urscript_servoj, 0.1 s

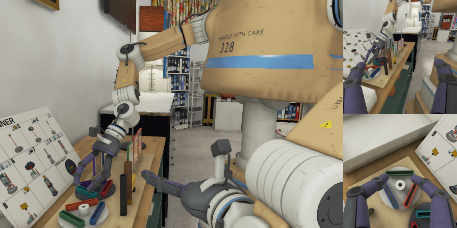R joints 68 30 -120 87 -3 -35 -168, 502 -165 910, 64 27 -72, 39 -92 0, 42, tips 0 -29 146, 0 29 147. L joints 61 26 -101 39 -39 87 106, 382 137 1039, -26 -96 -7, -97 26 1, 126, tips 0 75 146, 0 -74 147. Torso joints 665. Base. Camera 632 474 1223, -53 -83 -18, -85 53 3
servoj([1.1799, 0.5270, -2.0902, 1.5179, -0.0451, -0.6090, -2.9368]) # right
rq_move(170) # right
set_thumb([0.000, -0.029, 0.146]) # right
set_index([0.000, 0.029, 0.147]) # right
servoj([1.0632, 0.4482, -1.7672, 0.6735, -0.6861, 1.5180, 1.8493]) # left
rq_move(0) # left
set_thumb([0.000, 0.075, 0.146]) # left
set_index([0.000, -0.074, 0.147]) # left
set_torso([0.665])
set_base([0.000, 0.000, 0.0000])

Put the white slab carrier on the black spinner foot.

servoj([1.1055, 0.4624, -2.1585, 1.3661, 0.0846, -0.5451, -2.9523]) # right
rq_move(171) # right
servoj([1.0623, 0.4467, -1.7691, 0.6711, -0.6835, 1.5204, 1.8497]) # left
set_base([0.000, 0.000, 0.0001])
